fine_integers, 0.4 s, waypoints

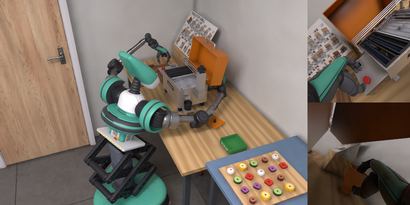R 834 -114 86, 54 59 -59, 45 39 80, 40, tips 15 20 124, 24 75 126, 6 74 125, -10 40 66, -21 39 60. L 608 219 210, -2 -2 -100, -82 58 1, 41, tips 15 -19 124, 24 -74 126, 7 -75 125, -10 -40 66, -22 -39 60. Base. Camera -807 -1211 1265, 55 60 -58, 72 -69 -4
83384,-11363,8592,10058,23609,12235,3993,1482,1973,12425,2399,7482,12555,642,7450,12478,-972,4023,6607,-2133,3923,5971,60765,21859,21008,14322,-27623,114,4063,1517,-1888,12426,2378,-7420,12564,658,-7481,12506,-1016,-4041,6576,-2168,-3877,5953,0,0,0

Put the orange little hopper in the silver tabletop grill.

83588,-11129,8004,10072,23605,12236,4058,1479,1884,12506,2385,7493,12538,647,7484,12557,-976,4022,6613,-2099,3906,5896,60789,21818,21013,14476,-27630,275,4118,1550,-1914,12422,2369,-7484,12578,661,-7472,12508,-1019,-4045,6515,-2122,-3927,5917,51,-13,3
